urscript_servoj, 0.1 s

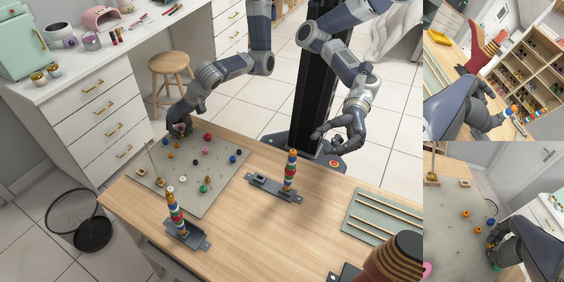R joints -26 23 29 86 -39 -81 49, 528 -267 24, 0 0 -100, 58 -82 0, 10, tips 15 34 124, 24 59 125, 6 60 125, -10 40 61, -21 40 55. L joints 88 -44 -49 115 53 -44 -7, 499 173 170, 78 -60 -18, -61 -79 0, 21, tips 15 -21 125, 15 -72 125, 6 -44 74, -10 -40 66, -22 -39 60. Torso joints 555. Base. Camera 992 237 652, -55 -45 -71, -55 83 -9
servoj([-0.4578, 0.3958, 0.5142, 1.4993, -0.6864, -1.4116, 0.8484]) # right
rq_move(228) # right
set_thumb([0.015, 0.034, 0.124]) # right
set_index([0.024, 0.059, 0.125]) # right
set_middle([0.006, 0.060, 0.125]) # right
set_ring([-0.010, 0.040, 0.061]) # right
set_little([-0.021, 0.040, 0.055]) # right
servoj([1.5363, -0.7758, -0.8552, 2.0040, 0.9281, -0.7679, -0.1289]) # left
rq_move(198) # left
set_thumb([0.015, -0.021, 0.125]) # left
set_index([0.015, -0.072, 0.125]) # left
set_middle([0.006, -0.044, 0.074]) # left
set_ring([-0.010, -0.040, 0.066]) # left
set_little([-0.022, -0.039, 0.060]) # left
set_torso([0.555])
set_base([0.000, 0.000, 0.0000])

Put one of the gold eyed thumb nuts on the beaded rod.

servoj([-0.4583, 0.3967, 0.5137, 1.5023, -0.6867, -1.4151, 0.8468]) # right
rq_move(255) # right
set_thumb([0.016, 0.043, 0.121]) # right
set_index([0.023, 0.056, 0.124]) # right
set_middle([0.006, 0.056, 0.123]) # right
set_ring([-0.010, 0.040, 0.060]) # right
set_little([-0.021, 0.040, 0.054]) # right
servoj([1.5381, -0.7757, -0.8575, 2.0025, 0.9255, -0.7672, -0.1273]) # left
set_little([-0.021, -0.039, 0.060]) # left
set_base([0.000, 0.000, 0.0002])
